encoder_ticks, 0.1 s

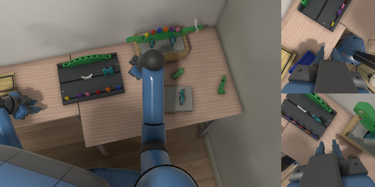R joints -4 18 99 17 -102 -51, 575 -120 147, 22 30 -93, 87 -49 4, 28. L joints 25 -6 121 26 -108 -69, 411 268 109, 24 -34 -91, -81 -59 0, 26. Torso joints 711. Base. Camera 79 -159 1336, 32 1 -95, 5 -100 1
2007,2254,3176,2244,885,1464,28,2331,1985,3420,2341,816,1258,26,711,0,0,2048

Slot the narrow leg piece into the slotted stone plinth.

1976,2287,3119,2261,882,1395,28,2332,1985,3420,2341,816,1258,26,711,0,0,2048
